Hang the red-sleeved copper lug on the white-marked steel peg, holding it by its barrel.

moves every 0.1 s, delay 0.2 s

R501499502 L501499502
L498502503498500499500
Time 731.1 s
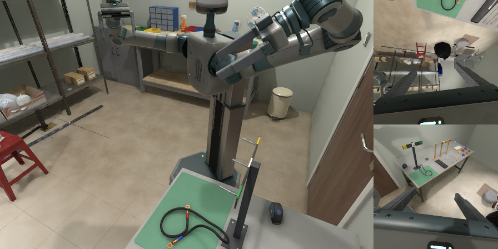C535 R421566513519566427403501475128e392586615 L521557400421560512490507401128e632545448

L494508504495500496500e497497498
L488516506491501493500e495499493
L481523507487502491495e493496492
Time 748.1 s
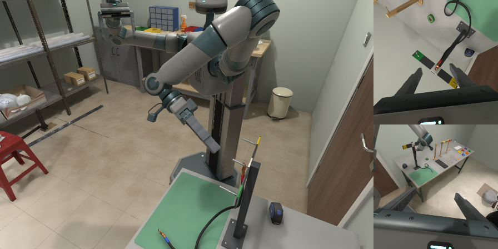C535 R421566513519566427403501475128e392586615 L521610370565553446508566574091e547525416

hold
hold
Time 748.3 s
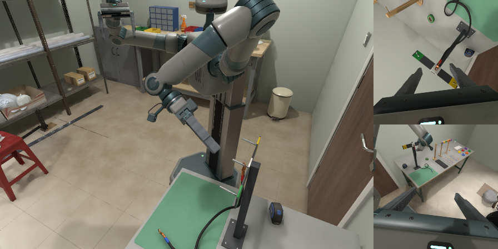C535 R421566513519566427403501475128e392586615 L521610370565553446508566574091e547525416

done
